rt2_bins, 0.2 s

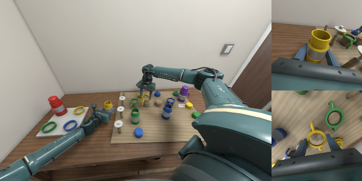R 501 -418 919, 1 1 -100, 92 40 1, 61. L 593 -158 865, 63 -72 -30, -76 -66 -2, 57. Base. Head -35 34. Camera 102 -51 1334, 68 -47 -56, -57 -82 0

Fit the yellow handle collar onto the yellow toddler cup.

0 137 152 150 128 128 133 136 128 128 128 128 128 128 145 128 128 128 128 128
